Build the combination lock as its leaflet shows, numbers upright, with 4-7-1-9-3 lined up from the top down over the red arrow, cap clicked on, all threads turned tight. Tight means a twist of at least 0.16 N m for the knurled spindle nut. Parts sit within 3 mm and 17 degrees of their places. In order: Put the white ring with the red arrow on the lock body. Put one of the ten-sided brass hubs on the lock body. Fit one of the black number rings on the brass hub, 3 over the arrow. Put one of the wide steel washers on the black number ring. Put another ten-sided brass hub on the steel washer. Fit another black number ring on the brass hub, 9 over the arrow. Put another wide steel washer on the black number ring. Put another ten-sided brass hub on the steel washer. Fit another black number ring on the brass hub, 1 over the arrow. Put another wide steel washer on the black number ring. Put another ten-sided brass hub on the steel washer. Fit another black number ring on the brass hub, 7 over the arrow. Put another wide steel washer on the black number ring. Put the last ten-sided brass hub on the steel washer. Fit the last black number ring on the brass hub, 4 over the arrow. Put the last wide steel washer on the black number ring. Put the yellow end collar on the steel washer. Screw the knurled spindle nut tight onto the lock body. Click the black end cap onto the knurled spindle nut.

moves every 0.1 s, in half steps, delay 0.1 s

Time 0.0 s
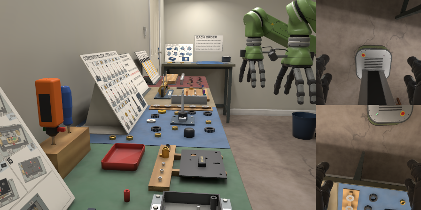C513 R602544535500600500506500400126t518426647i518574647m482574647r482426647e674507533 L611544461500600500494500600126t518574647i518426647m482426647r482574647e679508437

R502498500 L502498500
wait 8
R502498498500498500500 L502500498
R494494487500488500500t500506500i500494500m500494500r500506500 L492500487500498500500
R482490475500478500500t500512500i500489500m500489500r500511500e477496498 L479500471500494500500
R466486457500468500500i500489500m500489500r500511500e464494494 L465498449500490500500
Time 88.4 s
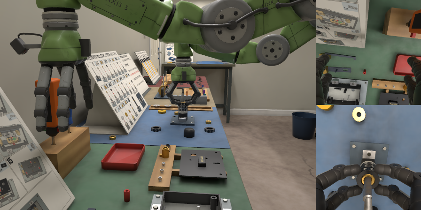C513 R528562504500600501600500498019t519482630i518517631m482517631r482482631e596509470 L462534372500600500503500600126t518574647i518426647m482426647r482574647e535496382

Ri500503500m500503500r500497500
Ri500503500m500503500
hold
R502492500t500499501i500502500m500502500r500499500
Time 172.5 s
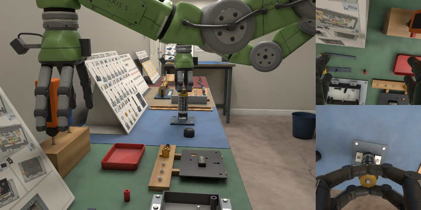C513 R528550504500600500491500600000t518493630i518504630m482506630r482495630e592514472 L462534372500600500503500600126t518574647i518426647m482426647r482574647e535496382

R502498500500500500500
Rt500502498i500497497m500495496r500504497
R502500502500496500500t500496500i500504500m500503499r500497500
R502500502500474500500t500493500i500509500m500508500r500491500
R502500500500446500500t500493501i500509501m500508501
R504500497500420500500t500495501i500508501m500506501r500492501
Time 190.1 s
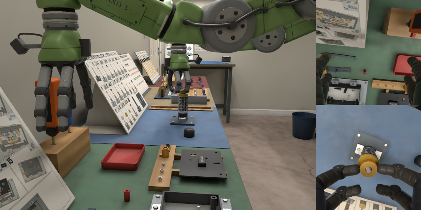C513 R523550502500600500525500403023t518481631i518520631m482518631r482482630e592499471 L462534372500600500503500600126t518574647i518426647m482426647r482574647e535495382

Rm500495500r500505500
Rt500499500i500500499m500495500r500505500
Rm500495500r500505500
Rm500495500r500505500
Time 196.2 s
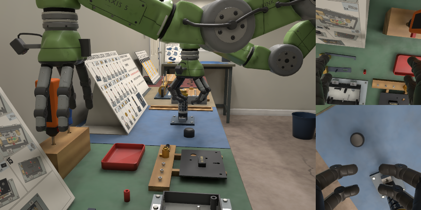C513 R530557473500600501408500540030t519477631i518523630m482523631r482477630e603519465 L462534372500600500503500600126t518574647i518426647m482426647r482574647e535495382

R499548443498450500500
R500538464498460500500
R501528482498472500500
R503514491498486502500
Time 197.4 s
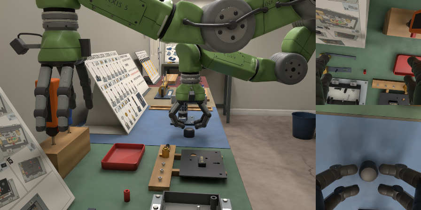C513 R529573462500600500400500503030t519477631i518523630m482523631r482477630e605524465 L462534372500600500503500600126t518574647i518426647m482426647r482574647e535496382

R502524500
R502516500
R502510500
hold
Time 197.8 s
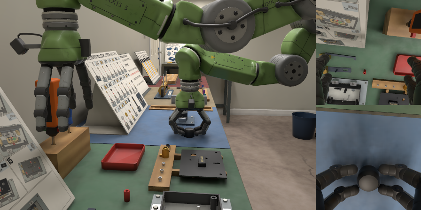C513 R529578462500600500400500503030t519477631i518523630m482523631r482477630e606525465 L462534372500600500503500600126t518574647i518426647m482426647r482574647e535496382

hold
R502498502
Rt500505499i500495500m500494500r500505500
Rt500511499i500489500m500489500r500511500
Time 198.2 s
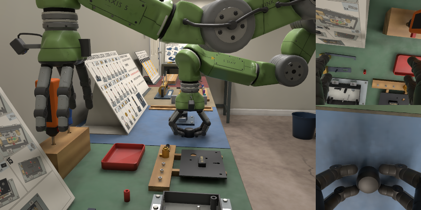C513 R529578462500600500400500503029t519478631i518523630m482522631r482478630e606525465 L462534372500600500503500600126t518574647i518426647m482426647r482574647e535496382

Rt500511500i500488500m500489500r500511500
Rt500500499i500498499m500498498r500502499
Rt500501497i500495496m500494495r500504496
Rt500505495i500490493m500489492r500509493
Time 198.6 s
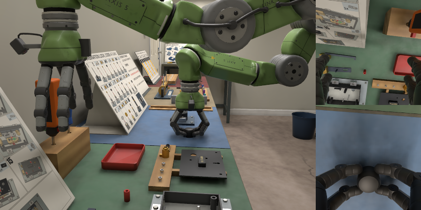C513 R529578462500600500400500503018t519483630i518517630m482516630r482483630e606525465 L462534372500600500503500600126t518574647i518426647m482426647r482574647e535496382

R502494500t500505497i500492495m500492495r500508495
R502482502t500503498i500495497m500495497r500506497
R502464510
R502448526
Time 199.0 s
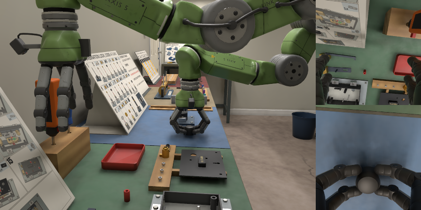C513 R529574463500600500400500503018t519483629i518517630m482516630r482483630e606524465 L462534372500600500503500600126t518574647i518426647m482426647r482574647e535496382

R501434544t500503498i500494497m500494497r500507497
R500422559t500504498i500493496m500493496r500508496
R499418567t500505498i500491496m500491496r500509496
R500422573t500505497i500491495r500510495
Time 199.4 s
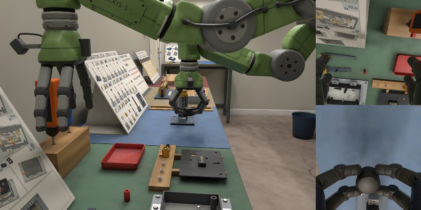C513 R529558475499600500400499503017t519483629i518517630m482516629r482483630e602519465 L462534372500600500503500600126t518574647i518426647m482426647r482574647e535495382

R499428581
R498434587
R498446587
R499462581
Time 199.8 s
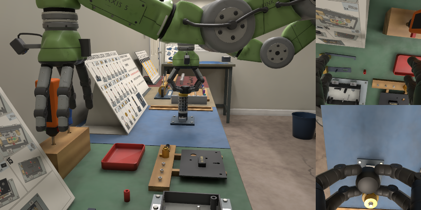C513 R528544493500600499400500503017t519483629i518517630m482515630r482484630e596509469 L462534372500600500503500600126t518574647i518426647m482426647r482574647e535496382

R501476567
R502488546
R502494526t499504498i500492496m500494497r500507496
Rt499502499i500494497m500496498r500505497e506458497
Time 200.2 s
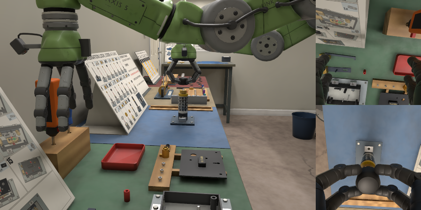C513 R527541504500600500400500503017t519483629i518517630m482515629r482484629e592506472 L462534373500600500503500600126t518574647i518426647m482426647r482574647e535496382

hold
Re510460496
Rt500504498r500505498
R502504500t500506497i500490495m500492496r500509496
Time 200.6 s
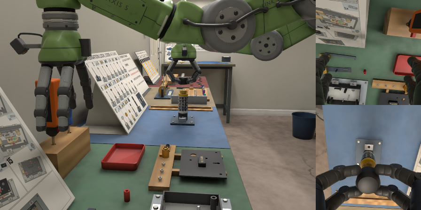C513 R527541504500600500400500503018t518483630i518517630m482515629r482484629e592506472 L462534372500600500503500600126t518574647i518426647m482426647r482574647e535495382

R502510500498500500500t500507496i500489494m500491495r500510495
R502514500m500490495
R502516500498500500500e498504500
R502518500498500498500e500502500
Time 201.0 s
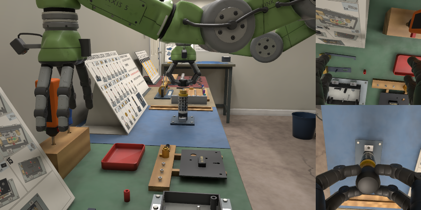C513 R527544504500600499400500502018t518483630i518517630m482515629r482484629e592507472 L462534372500600500503500600126t518574647i518426647m482426647r482574647e535495382

R504518497498500500500e500504500
R504516499e504504497
R502514500e504502497
R502514500
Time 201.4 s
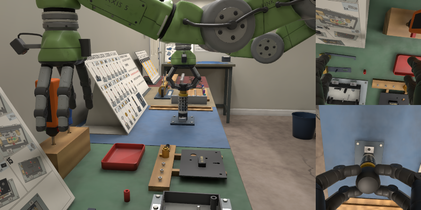C513 R527548504500600498400500503018t518482630i518517630m482515630r482484629e593508472 L462534372500600500503500600126t518574647i518426647m482426647r482574647e535495382

R502514500
R502512500
R502512500
R504514499t500509495i500487492m500488494r500513493
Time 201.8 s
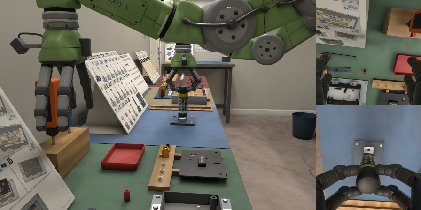C513 R527550504500600498400500503018t518482629i518517629m482515629r482483629e593509472 L463534372500600500503500600126t518574647i518426647m482426647r482574647e535495382

R502514500t500510495i500485491m500487493r500515492
R502510500t500512494i500483490m500485492r500517491
R502504500
R502498500
R502494500
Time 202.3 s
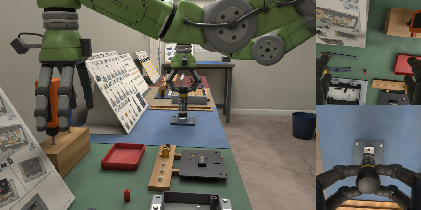C513 R527550504500600498400500502018t519482629i518517629m482515629r482484629e593509472 L462534372500600500503500600126t518574647i518426647m482426647r482574647e535496382

R502492500
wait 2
R502496498t500506497i500490495m500491496r500509496
R502498498t500499500i500499500m500499500r500501500
R502500498i500501500m500501500r500499500
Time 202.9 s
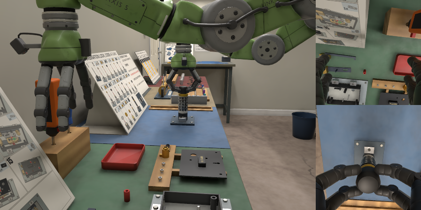C513 R527550504500600498400500502019t519482630i518517630m482516630r482484630e594509471 L462534373500600500503500600126t518574647i518426647m482426647r482574647e535495382

Rt500498500i500502500m500502500r500498500
R502500500t500497500i500503500m500503500r500497500
R502498500t500500499i500501500m500500499r500500499
R502490500t500495500i500505500m500506500r500495500
R502478500t500490500i500510500m500511500r500490500
